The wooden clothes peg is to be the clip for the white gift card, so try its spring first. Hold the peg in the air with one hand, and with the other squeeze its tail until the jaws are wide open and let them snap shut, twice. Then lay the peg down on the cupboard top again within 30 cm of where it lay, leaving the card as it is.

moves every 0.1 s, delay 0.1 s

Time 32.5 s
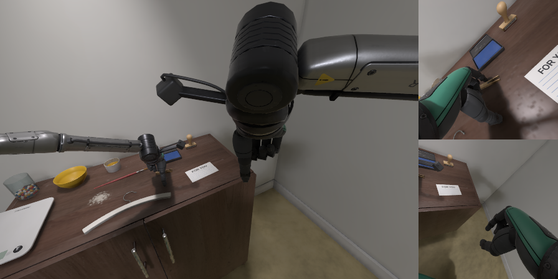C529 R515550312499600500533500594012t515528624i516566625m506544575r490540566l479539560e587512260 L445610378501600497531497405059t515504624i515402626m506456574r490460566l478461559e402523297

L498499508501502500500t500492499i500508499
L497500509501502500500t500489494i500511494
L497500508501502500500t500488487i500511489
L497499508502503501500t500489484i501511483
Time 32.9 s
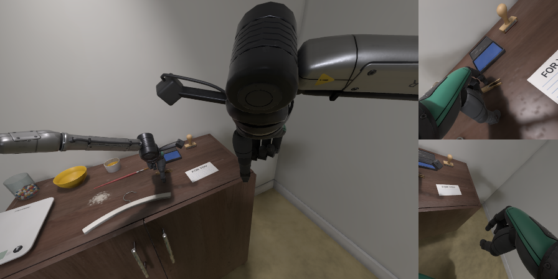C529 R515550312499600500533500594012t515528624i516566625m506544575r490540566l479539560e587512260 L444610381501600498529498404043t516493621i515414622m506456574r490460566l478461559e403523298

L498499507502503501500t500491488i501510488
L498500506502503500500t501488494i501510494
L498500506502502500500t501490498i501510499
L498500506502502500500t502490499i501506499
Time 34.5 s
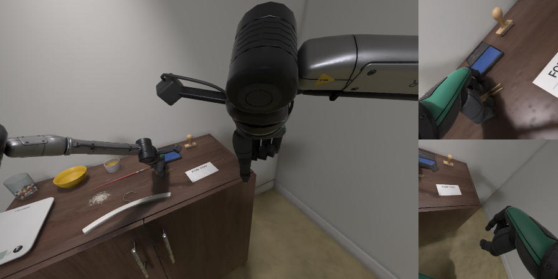C529 R515550312500600500533500594012t515528624i516566625m506544575r490540566l479539560e587512260 L442614387499600504519504402010t517471606i518435607m506457574r490460566l479461560e404526299

L500504500
hold
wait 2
Lt500498500i500502500
Lt500496500i500505500
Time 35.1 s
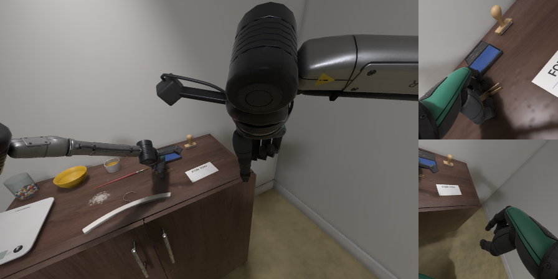C529 R515550312499600500533500594012t515528624i516566625m506544575r490540566l479539560e587512260 L443616387499600504519504402010t517471606i518435607m506456574r490460566l478461560e404526300

hold
Lt500497501i500505500
Li500505501
Lt500498501
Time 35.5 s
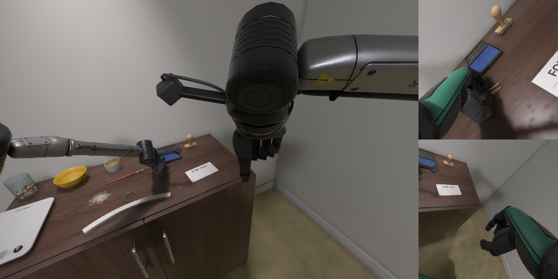C529 R515550312499600500533500594012t515528624i516566625m506544575r490540566l479539560e587512260 L443616387499600504519504402003t517467606i518441608m506457574r490460566l478461560e404526300

Lt501498500i501505500
Lt500501499i500501499
Lt501499498i501503498m500500498r500500498l501500498
Lt500498498m500500497r500500497l501500497
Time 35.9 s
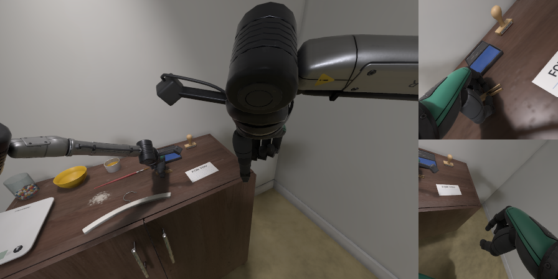C529 R515550312499600500533500594012t515528624i516566625m506544575r490540566l479539560e587512260 L443616387499600504519504402002t517467606i519443607m506456574r490460566l479461559e404526300

Lt500497499i500503499m500500497
Li500504499m500500497r500500497l501500497
Lm500500497r500500497
Lm500500497l501500498
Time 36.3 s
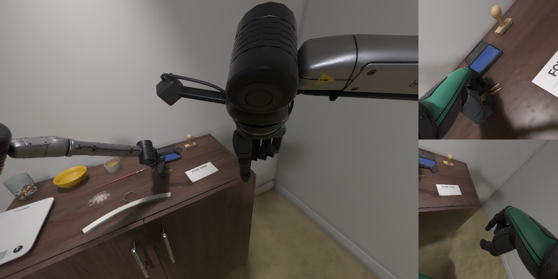C529 R515550312499600500533500594012t515528624i516566625m506544575r490540566l479539560e587512260 L443616387499600504519504402001t517466606i518443608m506456570r490460562l479461556e404526300

Lm500500497r500500497l500500498
R499501502
R494505509502499504500 L500496500m500500497r500499498l500499498
R489511518503498508500 L500490500
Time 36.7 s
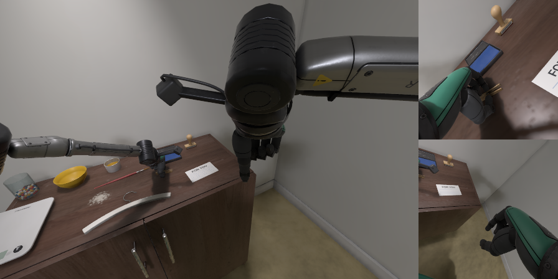C529 R514551313499600501533500594012t515528624i516566625m506544575r490540566l479539560e587512261 L443615387499600504519504402001t517466606i518443608m506456567r490460559l479461554e404526300

R484516526504497511500 L501480500
R481519530506497514500 L502474499500500499500m500499499r500499499l500499499
R480519531507497515500 L507476494501503496500
R479520532506497515500 L513480490502507492500
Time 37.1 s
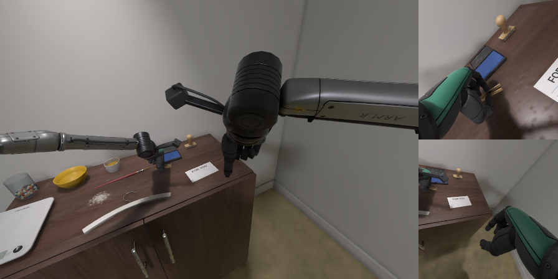C529 R507558324481598507529499596012t515528624i516566625m506544575r490540566l479539560e587519263 L443607386501600505519504402001t517466606i518443608m506456565r490459558l479459552e402524297

R478520532506497515500 L516486488502508489500r500499499
R479520533507497515500 L517491488502509487500
R480521533507496515500 L518492487502509487500
R479521532506496515500 L518492487503509488500
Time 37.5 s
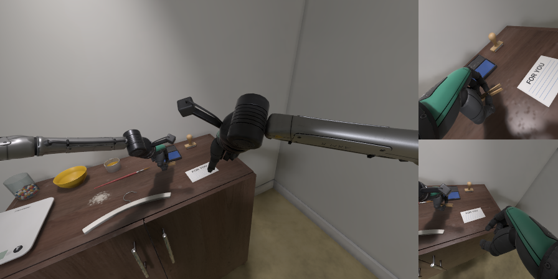C529 R496568341458590515524496597012t515528625i516566625m506544575r490540566l479539560e584533268 L452601380520598507506506400001t517466606i518443608m506455565r490458557l478459552e393525290

R479520532506497515500 L518492487503509488500
R479520533507497515500 L518493486502509487500
R479521533507497515500 L518493486502509487500
R479520532506497514500 L518493488503509488500
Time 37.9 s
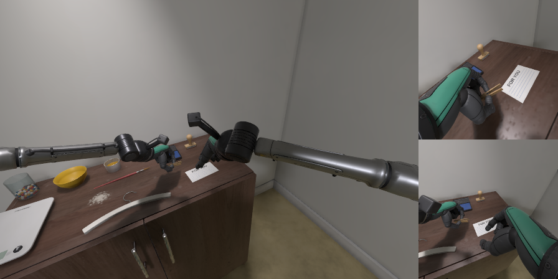C529 R486576356439577519521492597012t515528625i516566625m506544575r490540566l479539560e578545271 L461597375539592507493510401001t517466606i518443608m506455565r490458557l478459552e388529285

R481518529506498513500 L516494489503508489500
R485515524505498511500 L513494491502506491500
R491508513503499507500 L508496494501504495500
R497502504
